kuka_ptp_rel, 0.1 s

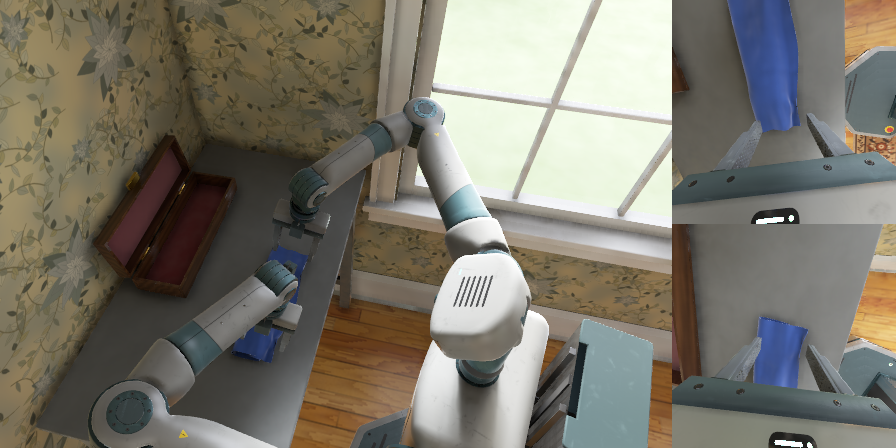R joints 108 54 -103 123 89 -80 147, 558 -268 861, 20 4 -98, -96 -20 -20, 84. L joints 108 14 -100 119 92 -82 26, 501 -16 861, 20 4 -98, -96 -20 -20, 84. Torso joints 545. Base. Camera 134 374 1896, 27 -58 -77, -90 -43 0

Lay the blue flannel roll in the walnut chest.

R: PTP_REL {A1 -0.17, A2 -1.83, A3 -0.36, A4 -4.24, A5 2.85, A6 -1.69, A7 -2.81}
L: PTP_REL {A1 -1.02, A2 1.16, A3 0.55, A4 -3.30, A5 2.69, A6 -0.51, A7 -4.64}
